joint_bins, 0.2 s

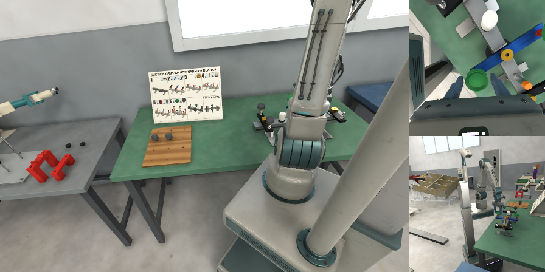R joints 65 10 -18 134 5 37 -104, 108 -337 952, 0 -1 -100, 30 -95 1, 63. Torso joints 512. Base. Camera -33 451 1451, 56 -54 -63, -74 -66 -9

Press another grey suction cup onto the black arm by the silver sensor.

127 126 128 127 127 131 129 147 128 128 128 128
